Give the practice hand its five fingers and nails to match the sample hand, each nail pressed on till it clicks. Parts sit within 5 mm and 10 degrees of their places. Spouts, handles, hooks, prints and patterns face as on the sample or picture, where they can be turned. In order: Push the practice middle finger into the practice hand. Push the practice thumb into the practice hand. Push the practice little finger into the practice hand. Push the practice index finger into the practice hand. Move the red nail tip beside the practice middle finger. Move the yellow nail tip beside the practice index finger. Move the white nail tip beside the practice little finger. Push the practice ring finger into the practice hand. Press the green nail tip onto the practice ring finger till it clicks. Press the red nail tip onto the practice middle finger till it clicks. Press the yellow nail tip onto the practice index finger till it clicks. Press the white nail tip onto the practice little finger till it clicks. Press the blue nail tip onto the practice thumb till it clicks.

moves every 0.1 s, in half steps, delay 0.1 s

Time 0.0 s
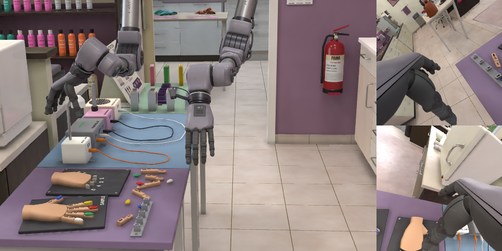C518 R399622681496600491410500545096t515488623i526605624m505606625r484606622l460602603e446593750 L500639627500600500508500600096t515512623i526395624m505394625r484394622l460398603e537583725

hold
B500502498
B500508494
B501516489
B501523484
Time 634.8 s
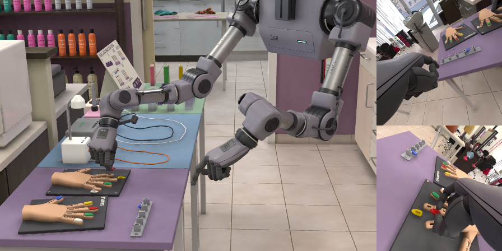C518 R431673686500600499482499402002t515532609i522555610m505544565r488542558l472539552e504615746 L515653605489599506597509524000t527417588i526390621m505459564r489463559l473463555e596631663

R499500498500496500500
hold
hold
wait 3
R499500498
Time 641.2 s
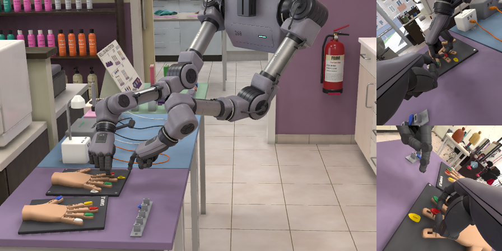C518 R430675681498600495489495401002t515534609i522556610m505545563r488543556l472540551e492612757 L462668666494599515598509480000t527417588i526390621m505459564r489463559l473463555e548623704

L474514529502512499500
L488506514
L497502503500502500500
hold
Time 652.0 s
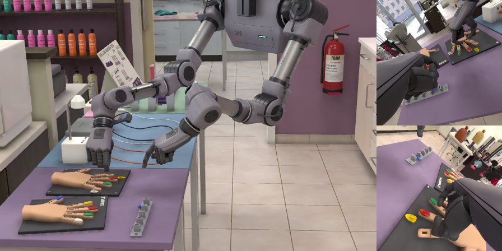C518 R429671681500600498491498400010t515529609i522564609m505543574r489540566l473537560e490610756 L482655644490599508598508515000t527417588i526390621m505459564r489463559l473463555e564630697

L526488471498486501500
L512494486
hold
hold
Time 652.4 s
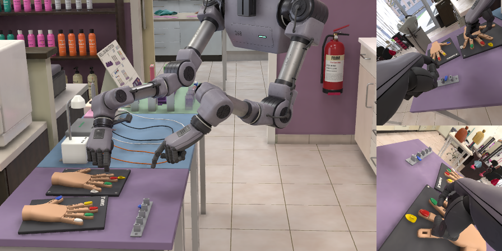C518 R429672681500600498491498400010t515529609i522564609m505543574r489540566l473537560e490610756 L487653638489599506597509524000t527417588i526390621m505459564r489463559l473463555e567631695

hold
R505494515501498497500t500498500i500502500
R509490535501494496500t500495500i500505500
R514494565502490493500t500496500
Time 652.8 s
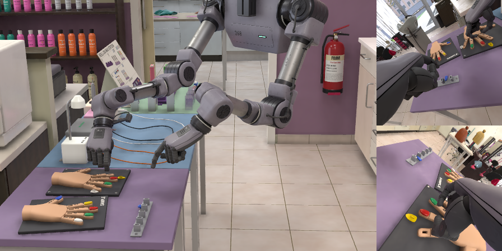C518 R430670684501600499493499400011t515528609i523565609m505543574r489540566l473537560e491613758 L486653638489599506597509523000t527417588i526390621m505459564r489463559l473463555e567631695

R522498588503486491500
R526500601503484489500
R527500611504482486500
R528502613504480486500
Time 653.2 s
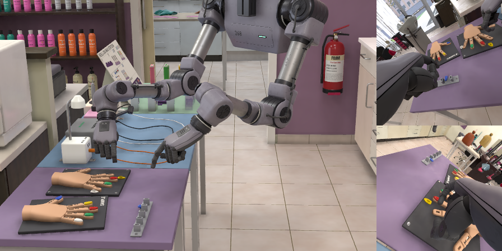C518 R435670703508600501503500400016t515525609i523569609m505543574r489540566l473537560e495624772 L486653638489599506597509523000t527417588i526390621m505459564r489463559l473463555e567631695

R528502613506480486500
R530500614506482486500
R528500615506482486500
R528502615506480486500
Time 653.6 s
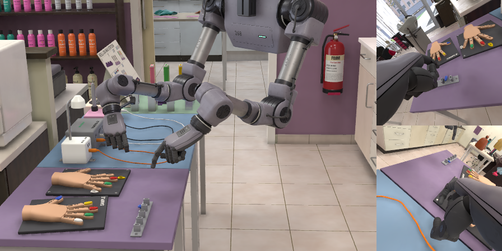C518 R442670728516599506517503402016t515525609i523569609m505543574r489540566l473537560e496632791 L486653638489599506597509523000t527417588i526390621m505459564r489463559l473463555e567631695

R528502613506480487500
R530500614508482487500
R530500614508482487500
R529500617508482487500
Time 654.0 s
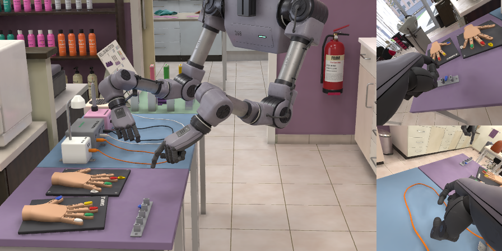C518 R449670753523596514531506405016t515524609i523569609m505543574r489540566l473537560e495634812 L486653638489599506597509523000t527417588i526390621m505459564r489463559l473463555e567631695

R527502611508482487500
R526502607509482489500
R523500591507486489500
R518500570504490492500
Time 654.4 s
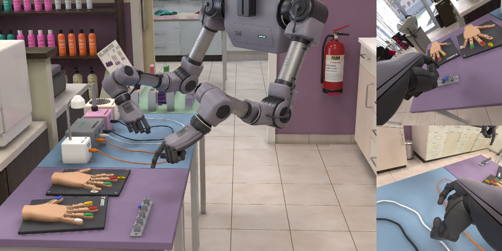C518 R455670777528593523544508411016t515524609i523569609m505543574r489540566l473537560e494629834 L486653638489599506597509523000t527417588i526390621m505459564r489463559l473463555e567631695

R510500545503492495500
R505500522
hold
R500500500
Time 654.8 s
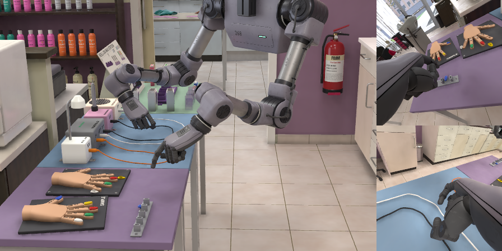C518 R457670785530592526549508413016t515524609i523569609m505543574r489540566l473537560e493627840 L486653638489599506597509523000t527417588i526390621m505459564r489463559l473463555e567631695

hold
hold
B505502507
B513504519
B523508532
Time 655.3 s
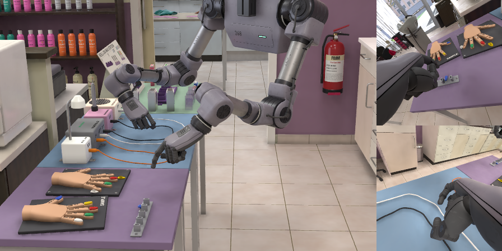C518 R457670784530592526550508414016t515524609i523569609m505543574r489540566l473537560e490627836 L488654637489599506597509525000t527417588i526390621m505459564r489463559l473463555e568631694

B531511544
B537514554
B543516562
B548518569
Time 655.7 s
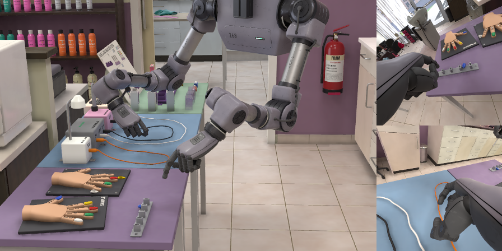C518 R448670753526592530562508422016t515524609i523569609m505543574r489540566l473537560e473627807 L500653613488599505592509538000t527417588i526390621m505459564r489463559l473463555e572631679

B550519572
B551520575
B551520574
B547518569
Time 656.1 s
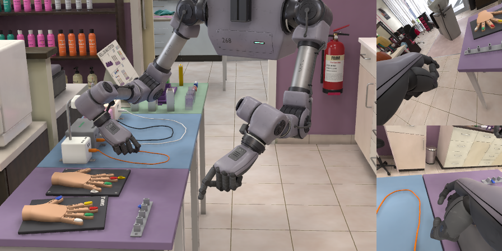C518 R444669704518592535578508438016t515524609i523569609m505543574r489540566l473537560e456627763 L526653579487599502581509558000t527417588i526390621m505459564r489463559l473463555e582631660

B543517564
B538514557
R500500500500500500500 B532511546
B524509534
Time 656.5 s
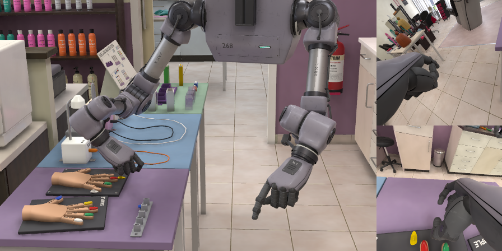C518 R450670664511592538588508453016t515524609i523569609m505543574r489540566l473537560e450627727 L554653556487599499569509572000t527417588i526390621m505459564r489463559l473463555e592631648

B516506523
B507502510
hold
hold
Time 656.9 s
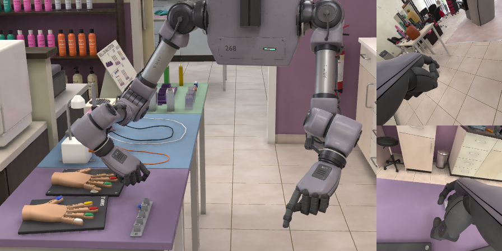C518 R453670653509592539591508459016t515524609i523569609m505543574r489540566l473537560e450627718 L563653551488599499565509576000t527417588i526390621m505459564r489463559l473463555e595631645

hold
hold
hold
hold
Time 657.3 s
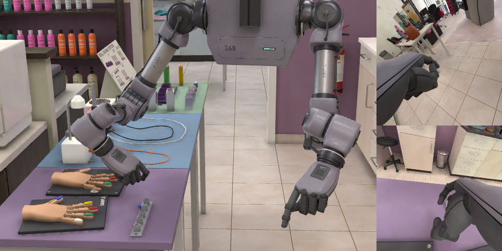C518 R453670654509592539590508458016t515524609i523569609m505543574r489540566l473537560e450627719 L563653551488599499565509576000t527417588i526390621m505459564r489463559l473463555e595631645

R493500517502498499500
R486500536504494499500
R475500560508488499500
R469502579510486499500
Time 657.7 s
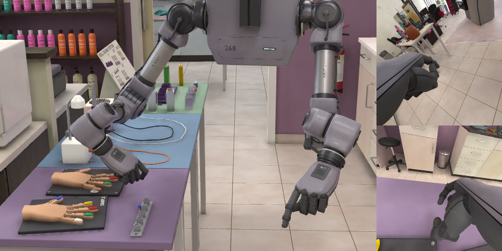C518 R451670659508591541592509461016t515524609i523569609m505543574r489540566l473537560e446624724 L563653551488599499565509576000t527417588i526390621m505459564r489463559l473463555e595631645

R463504594512484498500
R461506596512482498500
R469514579510484499500
R476526562508488499500
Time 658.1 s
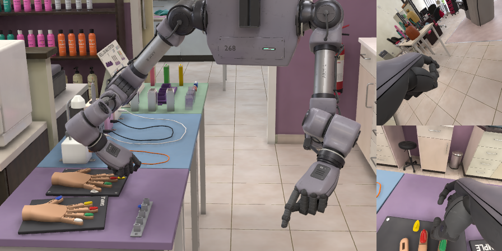C518 R442671679503587549596511474016t515524609i523569609m505543574r489540566l473537560e437614736 L562653552488599499565509576000t527417588i526390621m505459564r489463559l473463555e595631645

R488532533
R494532514502498499500
R499520503
hold
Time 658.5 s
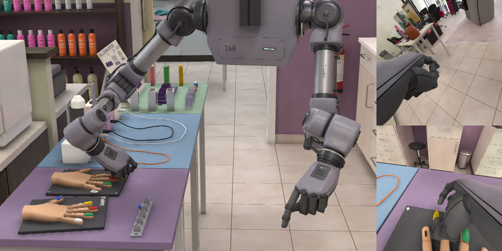C518 R440677686502586552597511478016t515524609i523569609m505543574r489540566l473537560e440616737 L563653551488599499565509576000t527417588i526390621m505459564r489463559l473463555e595631645

hold
hold
hold
R504510501501494502500
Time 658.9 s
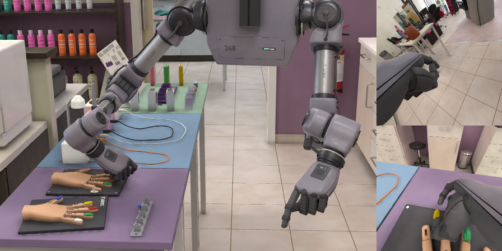C518 R440677686502586552597511478016t515524609i523569609m505543574r489540566l473537560e440616737 L563653551488599499565509576000t527417588i526390621m505459564r489463559l473463555e595631645

R507520502501490502500
R507522502500492500500
R503518501500496500500
hold
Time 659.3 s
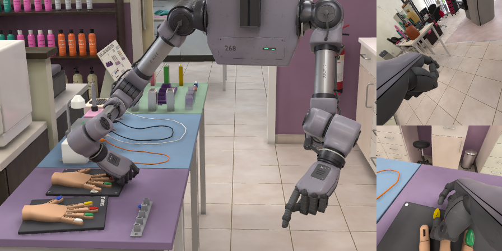C518 R441682686498586552598512484016t515524609i523569609m505543574r489540566l473537560e445621735 L563653551488599499565509576000t527417588i526390621m505459564r489463559l473463555e595631645

R500504500
hold
R500500500
hold
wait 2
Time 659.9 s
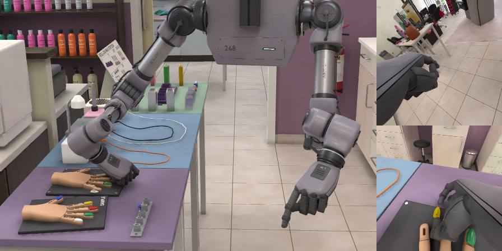C518 R441682686498586552598512484016t515524609i523569609m505543574r489540566l473537560e445621735 L563653551488599499565509576000t527417588i526390621m505459564r489463559l473463555e595631645

R498500501
hold
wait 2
R502500499500496500500
R502500499500494500500
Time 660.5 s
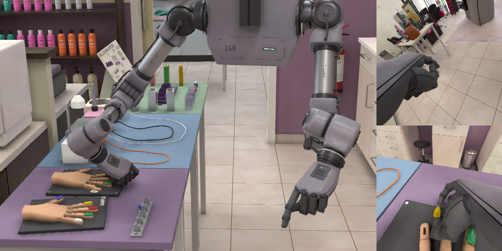C518 R440682686498586552598512484016t515524609i523569609m505543574r489540566l473537560e445621734 L563653551488599499565509576000t527417588i526390621m505459564r489463559l473463555e595631645

R502500499500492500500
R501500502500492500500
R503500501500492500500
R503500501500494500500
